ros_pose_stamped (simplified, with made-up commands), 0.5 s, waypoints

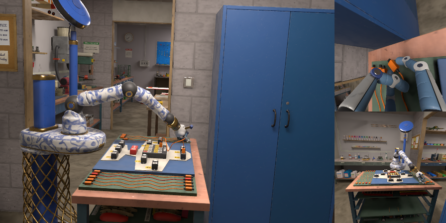R 628 475 36, 33 69 -64, -30 -57 -77, 33, tips 0 28 102, 20 12 147, -19 12 147. Base. Camera 1235 -1592 555, -34 93 -15, 93 35 4
pose: {position: {x: 0.6284, y: 0.4747, z: 0.0356}, orientation: {x: -0.881, y: 0.210, z: -0.090, w: 0.413}}
gripper: {position: 0.0333}
thumb: {thumb_x: 0.0000, thumb_y: 0.0285, thumb_z: 0.1020}
index: {index_x: 0.0195, index_y: 0.0117, index_z: 0.1468}
middle: {middle_x: -0.0193, middle_y: 0.0121, middle_z: 0.1470}
base: {forward: 0.0000, left: 0.0000, turn_left: 0.000}

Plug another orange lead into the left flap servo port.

pose: {position: {x: 0.6278, y: 0.4743, z: 0.0340}, orientation: {x: -0.882, y: 0.206, z: -0.089, w: 0.413}}
gripper: {position: 0.0235}
thumb: {thumb_x: 0.0000, thumb_y: 0.0284, thumb_z: 0.1021}
index: {index_x: 0.0116, index_y: 0.0094, index_z: 0.1478}
middle: {middle_x: -0.0133, middle_y: 0.0081, middle_z: 0.1480}
base: {forward: 0.0000, left: -0.0001, turn_left: 0.000}
